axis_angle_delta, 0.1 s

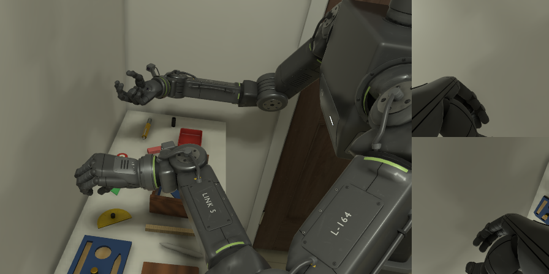R 588 -145 1102, 28 59 76, 49 59 -64, 23, tips 13 21 104, 20 58 106, 5 57 105, -8 34 56, -18 33 50. L 565 178 1046, 68 1 -73, -70 -27 -66, 20, tips 15 0 104, 17 -32 94, 4 -34 92, -9 -32 89, -18 -35 82. Base. Camera 338 636 1516, 3 -82 -57, -99 -12 12

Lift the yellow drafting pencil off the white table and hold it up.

right position: 0.7 -2.2 -0.9; rotation: 0.71 0.66 -0.26 20.9; gripper: 2.4; thumb: 0.0 -0.1 0.0; index: 0.0 0.0 0.0; middle: 0.0 0.0 0.0; ring: 0.0 0.0 0.0; little: 0.0 0.0 0.0
left position: -0.4 -3.4 -5.5; rotation: 0.96 0.28 -0.06 7.7; gripper: 2.0; thumb: 0.0 0.0 0.0; index: 0.0 0.0 0.0; middle: 0.0 0.0 0.0; ring: 0.0 0.0 0.1; little: 0.0 -0.1 0.1
base: 0.0 0.0 0.0
